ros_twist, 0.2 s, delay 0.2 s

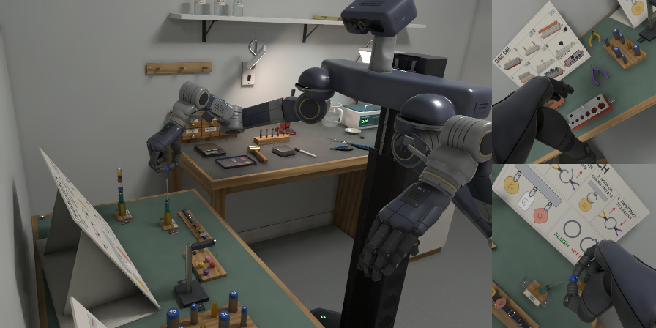R 576 -223 172, 0 1 -100, 97 25 0, 3, tips 18 33 106, 18 58 108, 7 44 65, -10 43 57, -22 41 52. L 383 420 232, 0 0 -100, -100 0 0, 96, tips 15 12 123, 21 -106 124, 4 -106 125, -13 -107 122, -28 -104 102. Base. Camera 897 806 617, -46 -81 -36, -88 48 5

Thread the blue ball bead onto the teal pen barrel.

right_twist: {linear: {x: -0.001, y: 0.017, z: -0.057}, angular: {x: 0.03, y: -0.13, z: 0.00}}
right_gripper: {position: 0.001}
right_thumb: {thumb_x: 0.000, thumb_y: 0.000, thumb_z: 0.000}
right_index: {index_x: 0.000, index_y: 0.000, index_z: 0.000}
right_middle: {middle_x: 0.000, middle_y: 0.000, middle_z: 0.000}
right_ring: {ring_x: 0.000, ring_y: 0.000, ring_z: 0.000}
right_little: {little_x: 0.000, little_y: 0.000, little_z: 0.000}
left_twist: {linear: {x: 0.000, y: 0.002, z: -0.001}, angular: {x: 0.00, y: 0.00, z: 0.00}}
left_gripper: {position: 0.096}
left_thumb: {thumb_x: 0.000, thumb_y: 0.000, thumb_z: 0.000}
left_index: {index_x: 0.000, index_y: 0.000, index_z: 0.000}
left_middle: {middle_x: 0.000, middle_y: 0.000, middle_z: 0.000}
left_ring: {ring_x: 0.000, ring_y: 0.000, ring_z: 0.000}
left_little: {little_x: 0.000, little_y: 0.000, little_z: 0.000}
cmd_vel: {linear: {x: 0.000, y: 0.000}, angular: {z: 0.00}}
